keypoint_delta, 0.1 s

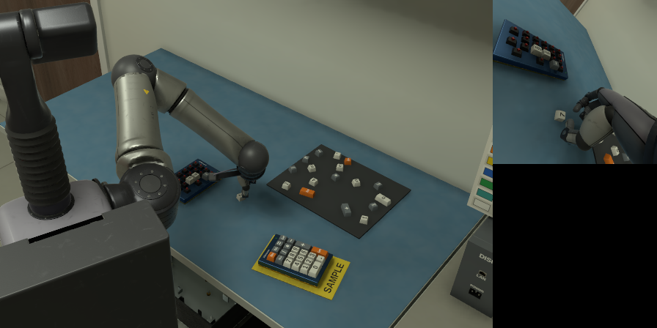R 3 958 1099, 0 100 0, -4 0 100, 8, tips 14 25 90, 15 55 92, 5 37 63, -8 34 56. Base. Camera 1787, 1 62 78, 100 -1 0

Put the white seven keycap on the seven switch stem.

R500500503504500506494500495t500500500i500500500m500500500r499500500 B500500500
